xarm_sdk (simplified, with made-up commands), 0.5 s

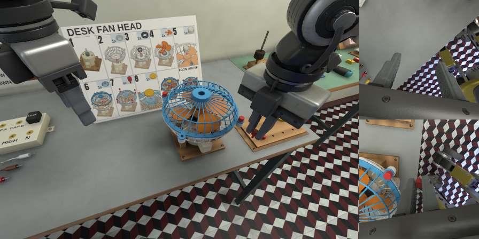R 329 -147 163, 1 0 -100, -77 -64 0, 11. L 313 189 227, 0 0 -100, -63 -78 0, 58. Base. Head 2 47. Camera 119 3 414, 68 3 -73, 4 -100 0
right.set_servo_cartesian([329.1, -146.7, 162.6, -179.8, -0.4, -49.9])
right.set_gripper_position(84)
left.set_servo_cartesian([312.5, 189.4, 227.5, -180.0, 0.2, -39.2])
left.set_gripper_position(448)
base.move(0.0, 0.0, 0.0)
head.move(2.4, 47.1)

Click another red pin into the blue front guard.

right.set_servo_cartesian([313.1, -33.8, 191.9, -179.5, -0.2, -28.9])
right.set_gripper_position(0)
left.set_servo_cartesian([312.6, 189.6, 227.4, -180.0, 0.1, -39.2])
base.move(-0.1, 0.0, 0.0)
head.move(2.2, 47.0)
